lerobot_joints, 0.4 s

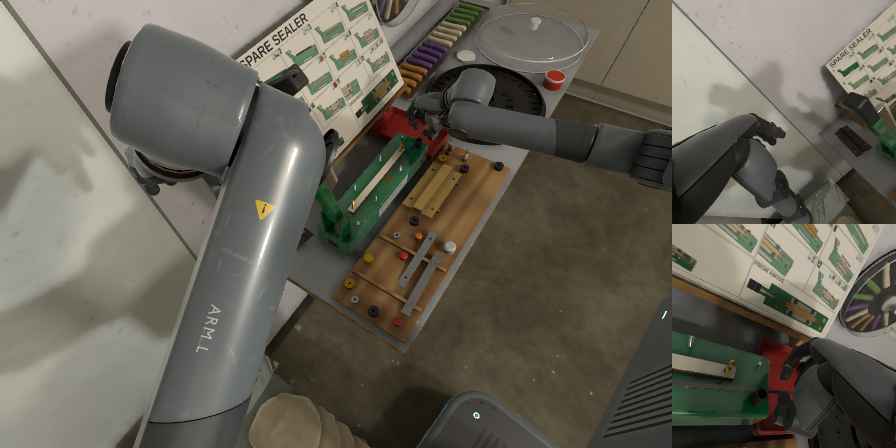R joints 20 45 -23 80 25 -53 43, 655 -422 927, 5 1 -100, 95 -32 4, 6, tips 17 31 108, 25 62 109, 6 44 75, -13 40 67. L joints 66 64 -36 118 65 -96 59, 583 167 1311, 0 0 -100, -100 0 0, 96, tips 17 13 122, 29 -106 123, 6 -107 125, -18 -107 121. Torso joints 782. Base. Camera 268 261 1660, 41 -37 -83, -74 -67 -7
{"right_j1.pos": 19.9, "right_j2.pos": 45.4, "right_j3.pos": -23.2, "right_j4.pos": 79.9, "right_j5.pos": 25.0, "right_j6.pos": -52.6, "right_j7.pos": 42.8, "right_grip.pos": 6, "right_thumb_x.pos": 17.1, "right_thumb_y.pos": 30.9, "right_thumb_z.pos": 107.7, "right_index_x.pos": 25.3, "right_index_y.pos": 62.3, "right_index_z.pos": 109.1, "right_middle_x.pos": 5.6, "right_middle_y.pos": 43.9, "right_middle_z.pos": 74.5, "right_ring_x.pos": -13.1, "right_ring_y.pos": 40.0, "right_ring_z.pos": 66.5, "left_j1.pos": 65.7, "left_j2.pos": 63.8, "left_j3.pos": -35.6, "left_j4.pos": 117.7, "left_j5.pos": 65.1, "left_j6.pos": -96.3, "left_j7.pos": 58.7, "left_grip.pos": 100, "left_thumb_x.pos": 16.9, "left_thumb_y.pos": 12.7, "left_thumb_z.pos": 122.0, "left_index_x.pos": 29.1, "left_index_y.pos": -106.0, "left_index_z.pos": 123.5, "left_middle_x.pos": 5.6, "left_middle_y.pos": -106.9, "left_middle_z.pos": 124.6, "left_ring_x.pos": -18.0, "left_ring_y.pos": -107.0, "left_ring_z.pos": 121.0, "t1.pos": 781.9, "forward.pos": 0.0, "left.pos": 0.0, "turn_left.pos": 0.0}

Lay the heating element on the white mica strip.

{"right_j1.pos": 19.9, "right_j2.pos": 44.9, "right_j3.pos": -23.4, "right_j4.pos": 79.5, "right_j5.pos": 23.9, "right_j6.pos": -52.3, "right_j7.pos": 43.5, "right_grip.pos": 7, "right_thumb_x.pos": 17.1, "right_thumb_y.pos": 30.2, "right_thumb_z.pos": 108.2, "right_index_x.pos": 25.4, "right_index_y.pos": 62.2, "right_index_z.pos": 109.1, "right_middle_x.pos": 5.6, "right_middle_y.pos": 43.9, "right_middle_z.pos": 74.7, "right_ring_x.pos": -13.3, "right_ring_y.pos": 40.1, "right_ring_z.pos": 66.5, "left_j1.pos": 65.7, "left_j2.pos": 63.8, "left_j3.pos": -35.6, "left_j4.pos": 117.7, "left_j5.pos": 65.1, "left_j6.pos": -96.3, "left_j7.pos": 58.7, "left_grip.pos": 100, "left_thumb_x.pos": 16.9, "left_thumb_y.pos": 12.7, "left_thumb_z.pos": 122.0, "left_index_x.pos": 29.1, "left_index_y.pos": -106.0, "left_index_z.pos": 123.5, "left_middle_x.pos": 5.6, "left_middle_y.pos": -106.9, "left_middle_z.pos": 124.6, "left_ring_x.pos": -18.0, "left_ring_y.pos": -107.0, "left_ring_z.pos": 121.0, "t1.pos": 781.8, "forward.pos": 0.0, "left.pos": 0.0, "turn_left.pos": 0.0}
